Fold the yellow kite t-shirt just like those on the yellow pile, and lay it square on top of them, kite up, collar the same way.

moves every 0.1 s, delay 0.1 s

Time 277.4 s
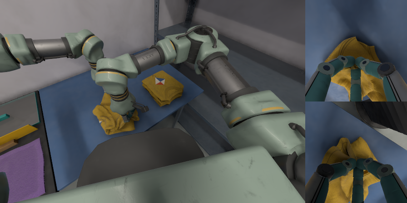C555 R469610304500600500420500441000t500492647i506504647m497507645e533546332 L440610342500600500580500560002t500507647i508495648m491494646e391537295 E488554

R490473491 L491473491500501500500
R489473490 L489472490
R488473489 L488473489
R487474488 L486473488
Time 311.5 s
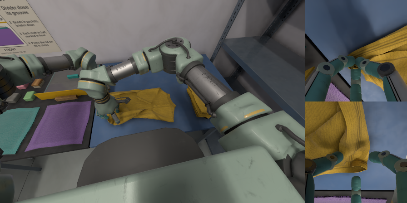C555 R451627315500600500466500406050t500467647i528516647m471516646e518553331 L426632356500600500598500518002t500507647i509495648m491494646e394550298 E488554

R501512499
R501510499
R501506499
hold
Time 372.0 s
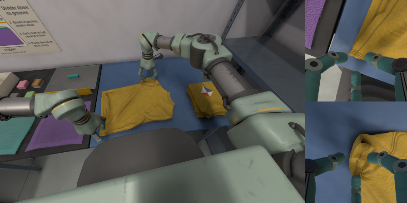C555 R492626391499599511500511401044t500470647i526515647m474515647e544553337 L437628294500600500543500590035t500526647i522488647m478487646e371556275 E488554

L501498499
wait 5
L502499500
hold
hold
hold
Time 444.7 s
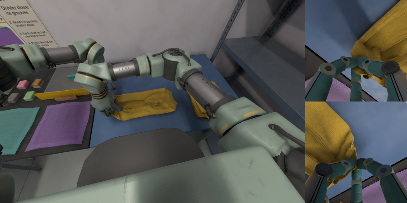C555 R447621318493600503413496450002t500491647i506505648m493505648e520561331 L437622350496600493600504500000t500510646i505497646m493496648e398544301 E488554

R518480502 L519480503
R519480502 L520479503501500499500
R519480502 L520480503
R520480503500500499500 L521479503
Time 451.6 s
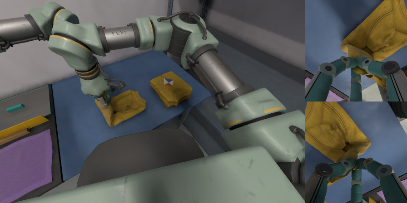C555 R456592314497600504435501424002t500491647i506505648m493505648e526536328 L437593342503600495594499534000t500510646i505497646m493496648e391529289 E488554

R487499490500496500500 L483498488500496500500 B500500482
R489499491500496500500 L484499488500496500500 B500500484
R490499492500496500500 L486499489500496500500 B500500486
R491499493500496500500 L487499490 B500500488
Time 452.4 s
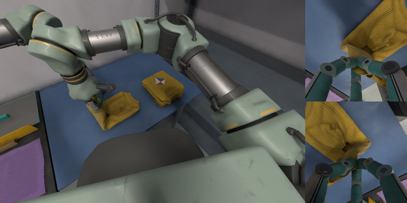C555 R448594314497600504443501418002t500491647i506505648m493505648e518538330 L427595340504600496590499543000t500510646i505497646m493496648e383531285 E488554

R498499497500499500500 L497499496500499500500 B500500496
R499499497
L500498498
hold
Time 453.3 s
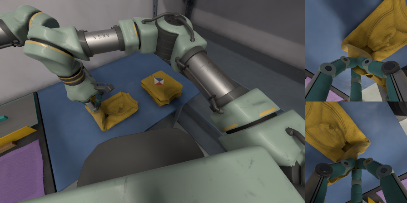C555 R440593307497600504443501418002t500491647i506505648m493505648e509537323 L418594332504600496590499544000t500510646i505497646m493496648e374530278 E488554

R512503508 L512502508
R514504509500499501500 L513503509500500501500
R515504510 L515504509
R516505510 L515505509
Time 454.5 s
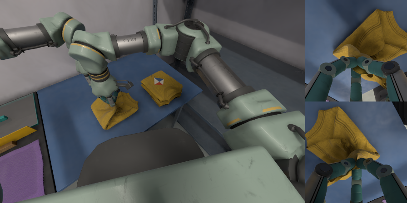C555 R453601316495600502444499417002t500491647i506505648m493505648e524542329 L430601342502600494590501544000t500510646i505497646m493496648e386534290 E488554

R516517510499500501500 L516516510
R515518510499500501500 L515517509499500501500
R515518509499500502500 L515518509499500502500
R514519509 L514519509
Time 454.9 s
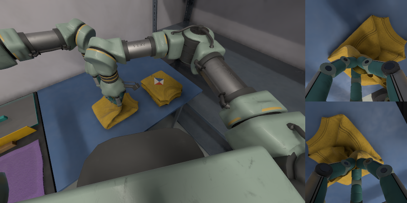C555 R457606320494600501444497417002t500491647i506505648m493505648e530547331 L435606346501600493590502544000t500510646i505497646m493496648e391537295 E488554

R514519508499500502500 L513519508
R512519508 L512520508499500502500
R511519507499500501500 L511519507
R510519506499500501500 L511520506
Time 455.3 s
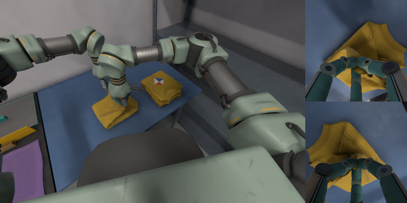C555 R461613323492600500444495417002t500491647i506505648m493505648e535552332 L439613348499600492590504544000t500510646i505497646m493496648e396541299 E488554

R510519506499500502500 L510519505499500501500
R509519505 L509519505
R508519505499500501500 L508518504499500501500
R507518503499500501500 L507517504
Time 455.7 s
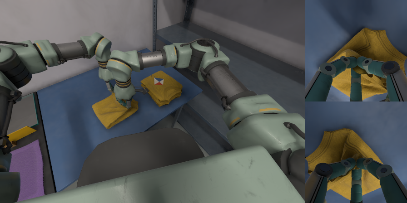C555 R464619325490600499444494417002t500491647i506505648m493505648e539557332 L442620351498600491590506544000t500510646i505497646m493496648e401545302 E488554

R506517503 L506517503500500501500
R505516502 L505516502500500501500
R505514502500500501500 L504514502
R504513502 L504513501500500501500
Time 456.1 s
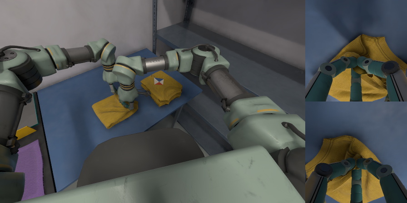C555 R466625326490599498444492417002t500491647i506505648m493505648e542561332 L444625352497599490590507543000t500510646i505497646m493496648e404549303 E488554

R504511502500500501500 L503511501
L503507501500500501500
R502503500
hold
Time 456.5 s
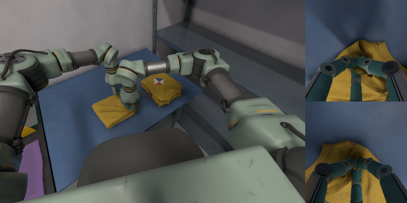C555 R467630327489599498445492417002t500491647i506505648m493505648e543564332 L445629353496599490590508544000t500510646i505497646m493496648e406552304 E488554

L500499498
hold
hold
hold
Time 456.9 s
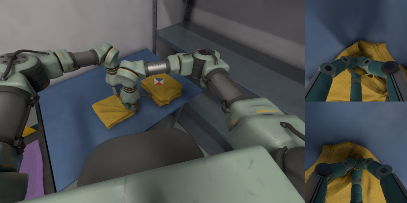C555 R467630327489599498445492417002t500491647i506505648m493505648e543564332 L445630353495599490590509543000t500510646i505497646m493496648e407552304 E488554

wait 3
R500500498 L500500499
R500501498 L500501500
R500503498 L500503500
R501503498t500527482m533480470 L500503500m534520470
Rt500521487i475484478m526484478 Lt500482489i477513481m526515479
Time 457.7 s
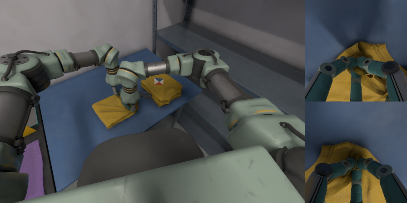C555 R467631327489599498445492417002t500491647i506505648m493505648e543565332 L445631353495599490590509544000t500510646i505497646m493496648e407552304 E488554

R502501499t500508495i490493492m511493492 L501501500t500494496i493504493m510506492
R502500500t500495499i505502498m496501498 L502500500t500504501i506496500m495497499
R503500501t500498500i504501499m497500499 L502499500i507496500
Rt500491500i510505499m491504499 L503499500t500509502i511493501m491495500
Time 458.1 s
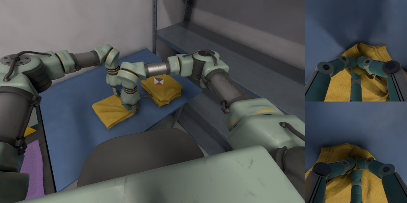C555 R467631327489599498445492417005t500488646i508505646m491505646e544565332 L445631354495599490590509544004t500511646i508496645m491495646e407553305 E488554

R503499501t500495500i506503500m493504500 L503499500t500505501i507495501m494497500
Rt500493500i507504500m492505500 L503499500t500505500i506496501m494497500
R503499501i504502501 L503498500t500503499
Rt500495501i504502501m496502501 L502498500t500504500i503498500m496497501
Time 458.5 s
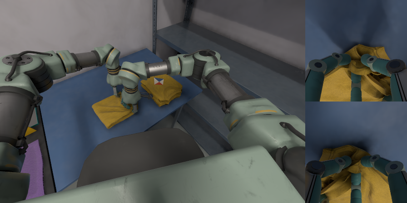C555 R468631328489599498444492417022t500481646i516509646m483510646e544565332 L446631354495599490590509544022t500519647i517490647m484491646e408553305 E488554

R503499501t500495500i504502500m496502500 L502498501t500504500i503498500m496498501
Ri504502500m497502500 L502499501t500505500i504498500m496497500
R503499500t500497500i504502500m497502500 L503499500i503498500
R502497500500499499500t500498500i503502500 L502497500500501499500t500503500i503498500m497498500
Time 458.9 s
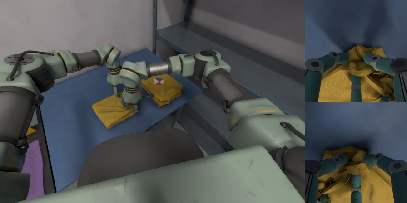C555 R469632328489599498444492417032t500476646i521512646m479512646e545565332 L446631355495599490590509544031t500524646i521488647m480488646e409553305 E488554

R502495500501498498500 L502494500501503499500
R502492501501496497500t500499500 L502492500502504498500
R502490501502495497500m499500500 L502490500503506497500
R503488501502494497500 L502489501503506497500m499500500
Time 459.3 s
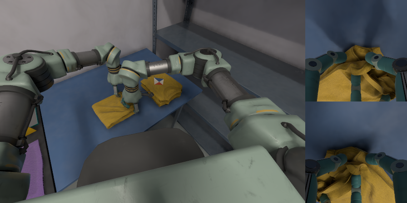C555 R470630329491600498447493416036t500474647i523513646m478513646e545564332 L447630355496600491591507541036t500526647i523487647m478487646e409552305 E488554

R503488501503493496500 L502488501503507497500
R503488501503493496500 L502488501503507497500
R503489501503493496500 L502489501503506497500
R503490501502494497500 L502490501503506497500
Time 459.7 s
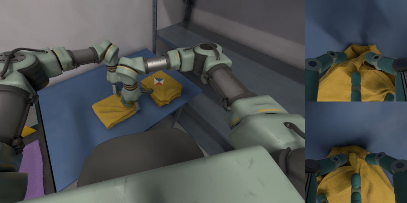C555 R470627329495600500453498412037t500474647i523513646m477513646e543559332 L448627356499600494594503534037t500526647i523487647m477487647e407551304 E488554

R502491500502495497500 L502491501502505497500
hold
R501496499
hold
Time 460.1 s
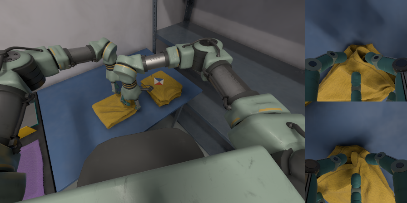C555 R471625330498600502457501410037t500474647i523513646m477513646e542556332 L448625356502600496596499529037t500526647i523487647m477487647e405550304 E488554

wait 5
R501499500
hold
hold
R501499499
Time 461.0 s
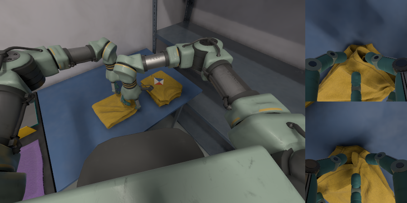C555 R471625330498600502457501410037t500474647i523513646m477513646e542555332 L448625357502600496596499529037t500526647i523487647m477487647e405550304 E488554

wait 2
R501499499500499501500t500495500i504502500m496503500 L501499499500502501500t500505500i504498500m496498500
R502500499499497502500 L501500500499504501500
R503501499499495503500m497502500 L502501501498506502500
R504502499499494504500 L502501502497507502500
R504502499499493505500 L503502502496508503500
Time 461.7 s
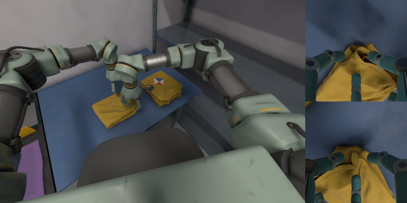C555 R472625330497600502459500409045t500469647i526515646m474515646e543556333 L448625357501600496596500527044t500531647i526485647m474485647e407550304 E488554

R505503500498492505500 L502502502496509503500
R504503500498492505500 L503502502496509503500
R504503499498493505500 L502502502497509502500
R503502499498494504500 L502502502497508502500
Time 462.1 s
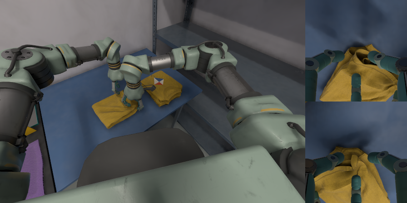C555 R473626330491600499467496406046t500469647i527515646m473516646e547558332 L449626358497600491598504517046t500531647i527485647m473485647e412550306 E488554

R503502499499495504500 L501502501497506502500
R502503499499496502500 L501504500498504502500
R502505499 L501505499
R501507499 L500507499
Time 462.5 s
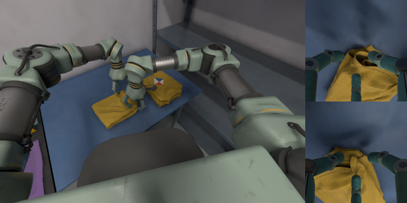C555 R473627330487599497473493404046t500469647i527515646m473516646e551560332 L449627358495599488599506510046t500531647i527485647m473485647e416550308 E488554

R500509499 L500508499
R500509499 L500508499
R500508499 L500508499
hold
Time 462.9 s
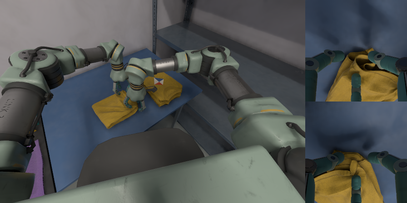C555 R474630330487599496474493404046t500469647i527515646m473516646e551562332 L449630359494599488599507508046t500531647i527485647m473485647e417552308 E488554

R500502499
hold
hold
hold
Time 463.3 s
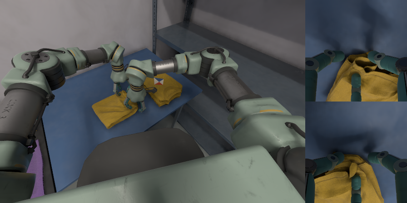C555 R474632330487599496475493404046t500469647i527515646m473516646e550563332 L449632359494599488599507508046t500531647i527485647m473485647e417553308 E488554

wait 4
L500499498
R500500499 L500500498
R500501499 L500501498
R500502499 L500502498
R500502499 L500502499
R500502499 L500502499
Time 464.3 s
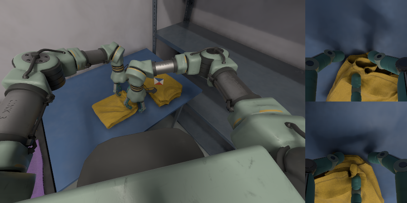C555 R474632330487599496475493404046t500469647i527515646m473516646e550563332 L449632359494599488599507508046t500531647i527485647m473485647e417553308 E488554

R500502499 L500502499
R500503499 L500503498
R500503499 L500503498
R500503499 L500503498
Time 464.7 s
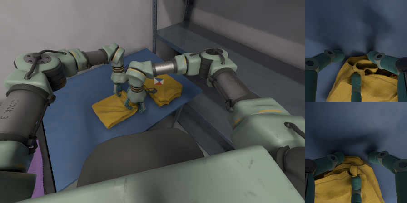C555 R473633330487599496475493404046t500469647i527515646m473515646e550564332 L449633359494599488599507508046t500531647i527485647m473485647e417554308 E488554

R500502499501500501500 L500503498500501499500
R500503499 L500503498
R500503499 L500504498m499499500
R500498499500500500500m499500501 L500499499500500500500
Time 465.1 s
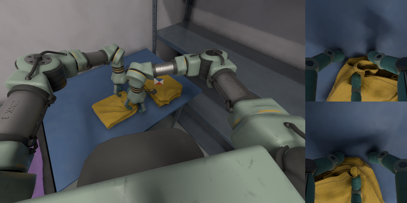C555 R473634330486599497475493404046t500469647i527515646m474515646e551565332 L449634359494599488599507508045t500531646i527485647m473485646e417555308 E488554

hold
hold
R500499499 L500499498
Lt500501501m500500501
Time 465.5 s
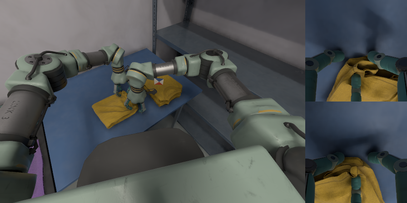C555 R473634330486599497475493404046t500469647i527515646m473515647e551565332 L449634359495599488599506508046t500531646i527484647m473484646e417555308 E488554

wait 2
Rm499501500
Rt500504500i496498500m503498500 Lt500498500i498501500m502501500
R499501499t500508498i491495497m510494497 L499501496499500501500t500489496i487508495m513508495
R498501499t500518493i478488490m523487489 L498502495499499501500t500480492i476514488m524514488
R497502499499501501500t500526487i469483481m532482480 L498502495498499501500t500474488i469518481m531518481
